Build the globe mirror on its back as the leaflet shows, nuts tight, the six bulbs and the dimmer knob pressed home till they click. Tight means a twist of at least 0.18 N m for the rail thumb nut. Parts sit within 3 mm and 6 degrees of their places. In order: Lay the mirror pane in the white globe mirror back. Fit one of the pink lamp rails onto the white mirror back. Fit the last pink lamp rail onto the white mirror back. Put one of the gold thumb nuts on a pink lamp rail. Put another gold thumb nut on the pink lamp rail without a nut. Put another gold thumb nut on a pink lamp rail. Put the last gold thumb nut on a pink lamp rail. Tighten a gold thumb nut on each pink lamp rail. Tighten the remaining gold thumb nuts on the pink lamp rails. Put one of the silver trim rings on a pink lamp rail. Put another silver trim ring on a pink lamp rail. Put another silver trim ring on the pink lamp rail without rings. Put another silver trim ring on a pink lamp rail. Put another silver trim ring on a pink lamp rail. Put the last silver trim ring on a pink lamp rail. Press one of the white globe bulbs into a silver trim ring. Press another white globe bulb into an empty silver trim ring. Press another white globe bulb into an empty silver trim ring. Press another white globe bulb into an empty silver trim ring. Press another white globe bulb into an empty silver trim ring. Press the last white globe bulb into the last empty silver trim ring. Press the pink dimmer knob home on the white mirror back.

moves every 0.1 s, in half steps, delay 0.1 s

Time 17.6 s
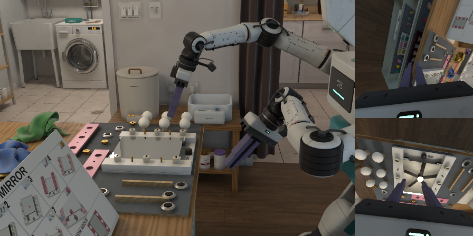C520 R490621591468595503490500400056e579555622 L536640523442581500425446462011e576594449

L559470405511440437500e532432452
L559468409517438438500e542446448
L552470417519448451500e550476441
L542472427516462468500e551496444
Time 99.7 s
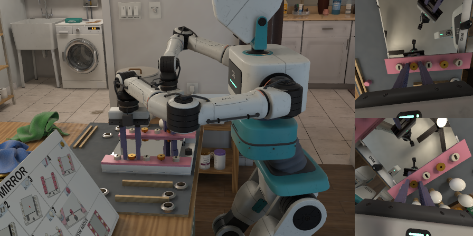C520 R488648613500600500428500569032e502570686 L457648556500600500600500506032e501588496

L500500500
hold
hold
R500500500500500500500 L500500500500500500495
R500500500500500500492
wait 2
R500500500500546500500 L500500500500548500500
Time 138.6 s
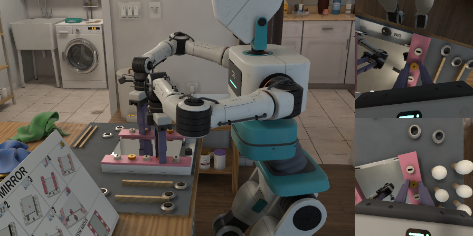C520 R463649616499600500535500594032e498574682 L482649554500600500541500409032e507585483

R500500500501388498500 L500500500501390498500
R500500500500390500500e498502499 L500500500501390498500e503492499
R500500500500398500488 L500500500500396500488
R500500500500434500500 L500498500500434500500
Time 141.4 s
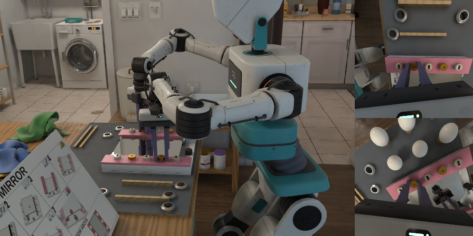C520 R463649615500600500568500426025e498570681 L482649553500600500400500504025e507587483

R502502501500610500500 L500502504502614501500
R502502501500610500500 L500502504502614501500
R502502501500612500500 L500502504500612500500
R502502501500612500500e503482495 L501502503500612500500e500500500
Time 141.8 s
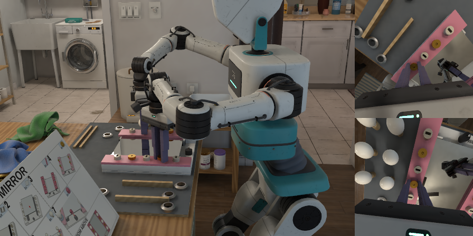C520 R463649616500600500490500401025e499568680 L482649554500600500437500578025e507587483

R503502499500610500500 L501502503502614501500
R503502499500610500500 L501502503500614500500
R503502499500610500500 L502502501500612500500
R503502499500612500500 L502502501501612498500e501498498
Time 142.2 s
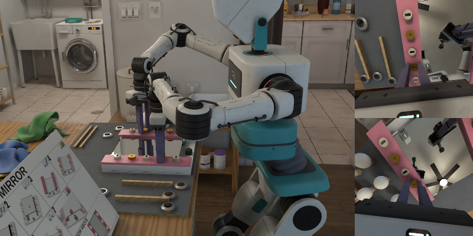C520 R463649616500600500419500442025e499564679 L482649554500600500517500599025e507587483

R501502498500604500510 L502502501501604498510
R500502500500566500507 L502502501500566500507
R500502500500526500500 L500502500500526500500
hold
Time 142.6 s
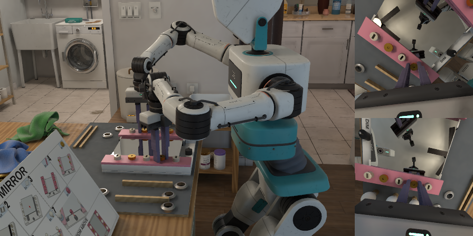C520 R463649616500600500400500508025e500562678 L482649554500600500577500564029e507587483

L500500500
hold
hold
hold
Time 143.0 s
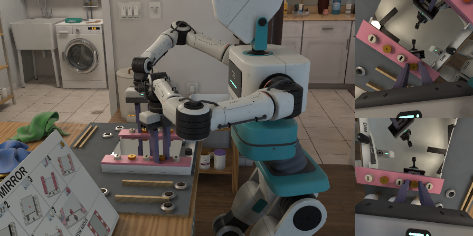C520 R464649616500600500401500510031e500562678 L482649554500600500578500563032e507588483

hold
hold
hold
L498500499
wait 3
R497502501500452500500 L498502499500454500500
R497502501500406500500e500506504 L498502499500408500500
R498502499498390499500 L499500502500390500500
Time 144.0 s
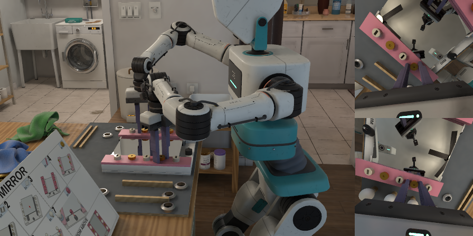C520 R463649616500600501401500486032e499563679 L482649554500600500561500579032e507588483

R501502498500388500500e498510503 L500500500500388500500e500496500
R501502498500388500500 L500502500500390500500
R501502498500390500500 L500500500500390500500
R500502500500390500500e498512503 L500500500500388500500e501496498
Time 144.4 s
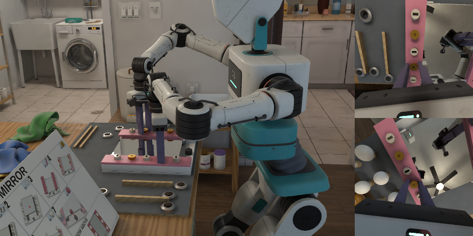C520 R463649615500600500445500417032e499565679 L482649554500600500482500598032e507587483

R499502502500388500500 L500500500500388500500
R502502501500388500500 L500500500500390500500
R502502501500390500500 L500500500500390500500
R500502500500390500500e499508502 L500500500500390500500e500496500
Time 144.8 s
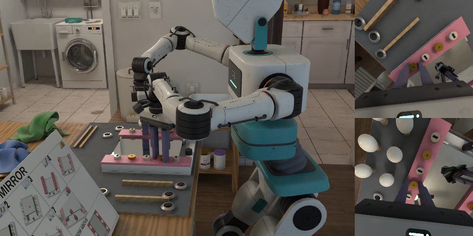C520 R464649615500600500525500403032e499568681 L482649554500600500414500552032e507587483

R497502501500388500500 L500502500500388500500
R499502502500388500500 L500500500500388500500
R499502502500390500500e500510504 L501500503501390498500e500496500
R498502499500388500500 L499502502501390498500
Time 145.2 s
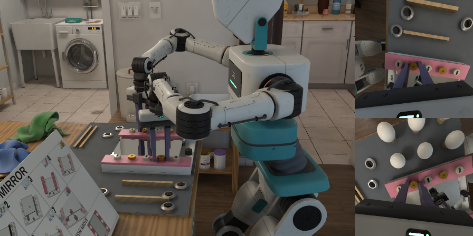C520 R464649616500600500589500454031e499570681 L482649554500600500405500470032e507587483

R499502497500388500500 L500502500500390500500
R500502500500390500500 L501500498500390500500
R499502502500390500500e499508502 L502500501501388498500e500494500
R499502502500388500500 L499502502501388498500
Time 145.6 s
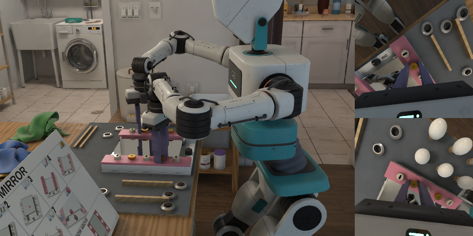C520 R464649615500600500593500536032e498573682 L482649554500600500458500409032e507587483

R500502500500388500500 L500502500500390500500
R499502502500390500500 L501500498500390500500
R500502500500390500500e500504500 L500500500501388498500e498496499
R500502500500388500500 L500502500501388498500
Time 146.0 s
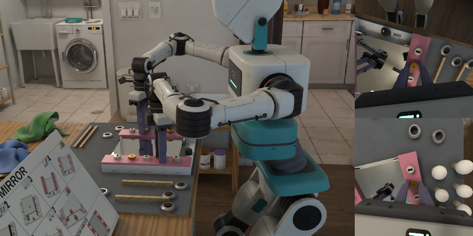C520 R464649616500600500536500593032e498575682 L482649554500600500540500408032e507586483

R497502501500388500500 L500500500500390500500
R500502500500388500500 L502500501500390500500
R500502500500396500488 L499500502500396500488e500494500
R500502500500434500500 L500500500500434500500
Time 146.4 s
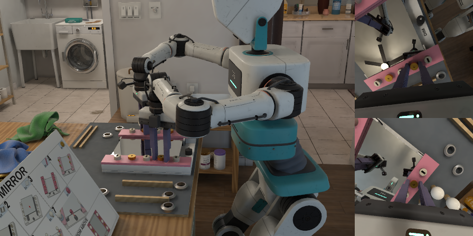C520 R464649616500600500454500589032e498576682 L482649554500600500595500468032e507585483

R500502500500474500500 L500500500500474500500
L500502500
R500502500
hold
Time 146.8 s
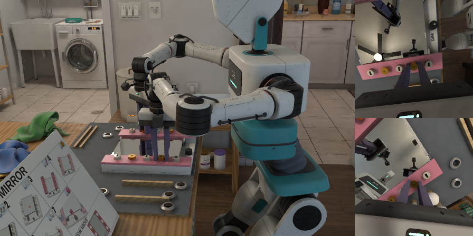C520 R463649616500600500437500577025e498577682 L482649554500600500599500489025e507585483

L497502501502500501492
R500502500500500500492
hold
L497502501500500500500
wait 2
R500502500500534500500 L497502501500548500500
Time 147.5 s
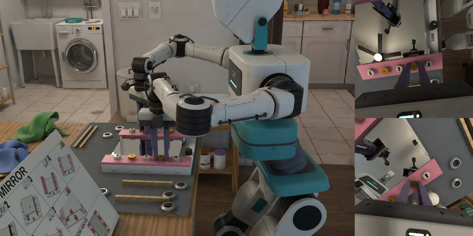C520 R463649616500600500437500577025e498577682 L482649554500600500599500489025e507585483

R500502500500568500500e501488498 L497502501500594500500
R500502500500580500500 L497502501500610500500
R500502500500580500500 L497502501500612500500
R500502500500578500500 L497502501500612500500e500498500
